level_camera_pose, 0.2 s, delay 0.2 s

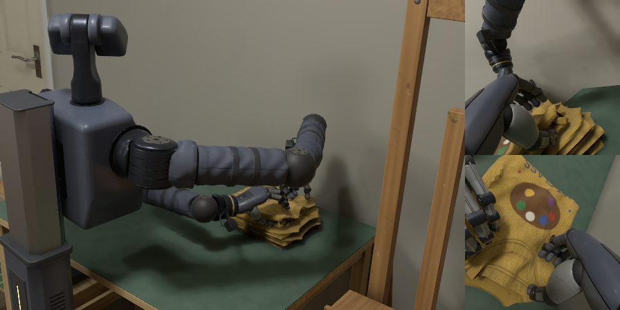R 216 772 1581, 29 93 -24, -70 37 61, 47, tips 15 15 124, 21 78 125, 4 78 125, -13 78 122, -28 80 109. L 148 778 1471, 68 66 31, -61 75 -27, 47, tips 15 -16 124, 21 -78 125, 4 -78 126, -12 -78 121, -28 -80 109. Base. Camera 858, 1 38 93, 100 -3 0
R554693645529593476430537561047t500500500i500500500m500500500r500500500l500500500 L537695618568566531439575473047t500500500i500500500m500500500r500500500l500500500 B500500500

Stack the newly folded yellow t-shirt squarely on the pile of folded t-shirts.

R554694645529593477431537562047t500499500m500501500 L539695619568566531439575473047m500500499
